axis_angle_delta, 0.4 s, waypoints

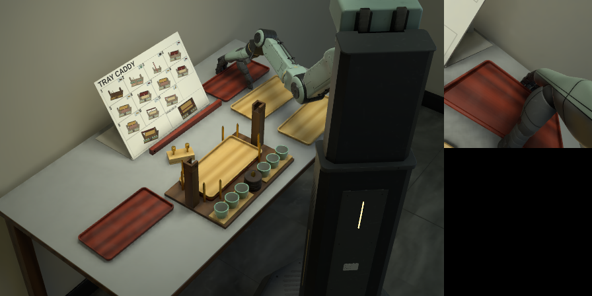R 719 299 11, 2 2 -100, 67 74 3, 115, tips 21 -23 141, 27 135 143, 5 134 144, -16 135 141. Base. Camera -1461 466 1524, 76 -4 -65, -6 -100 0

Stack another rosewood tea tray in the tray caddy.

position: 0.1 0.1 1.1; rotation: 0.84 -0.50 -0.21 0.2; thumb: -0.3 1.9 0.5; index: -0.1 -1.6 0.6; middle: 0.0 -0.9 0.3; ring: 0.1 -0.5 0.1
base: 0.0 0.0 0.0
